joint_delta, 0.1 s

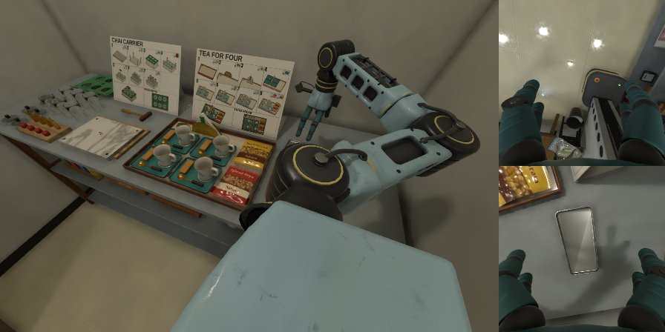R joints 97 140 -83 101 87 -101 62, 88 -648 930, 1 0 -100, -22 -98 0, 112, tips 18 -80 122, 19 80 122, -19 81 122, -19 -80 122. L joints 62 88 -49 130 -82 100 -35, 346 330 952, 0 0 -100, 22 -98 0, 112, tips 19 66 131, 19 -66 131, -19 -66 131, -19 66 131. Torso joints 622. Base. Head -67 49. Camera 82 -72 1319, 26 -60 -75, -92 -40 0

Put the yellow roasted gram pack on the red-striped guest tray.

done
